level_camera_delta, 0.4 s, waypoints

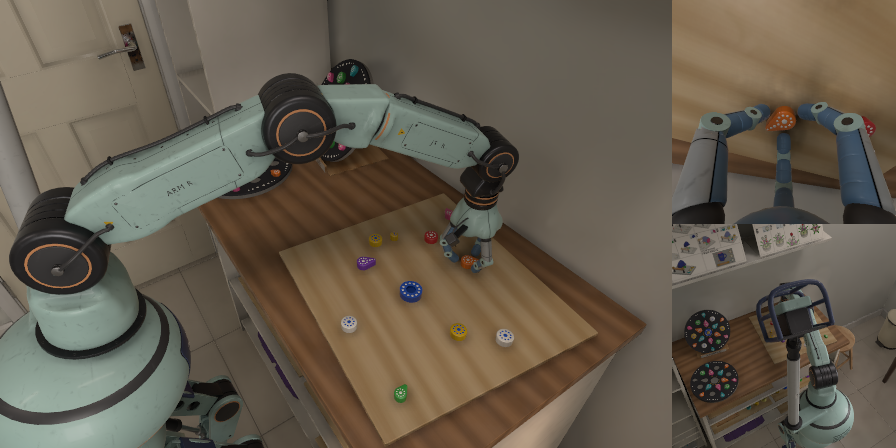R 241 690 668, 0 100 0, -30 0 95, 37, tips 0 -27 146, 23 13 147, -23 13 146. Base. Camera 721, -3 66 75, 100 5 0

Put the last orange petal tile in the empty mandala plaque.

R500503500500500500486t500508501i493496500m507496501 B500500500
